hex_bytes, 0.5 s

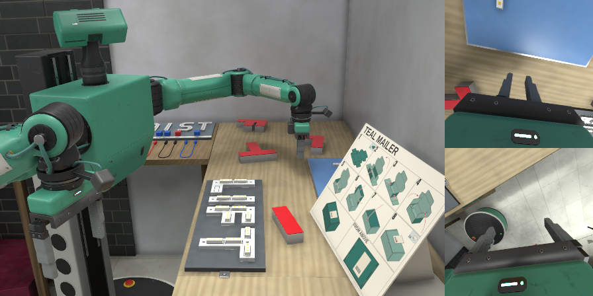R -259 384 603, 0 100 0, -36 0 -93, 110. L 249 527 1380, -1 100 0, -8 0 -100, 28. Base. Camera 606, -1 34 94, 100 4 0

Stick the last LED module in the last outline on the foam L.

800800800800800800000D665A08707F380081CBDC800800800
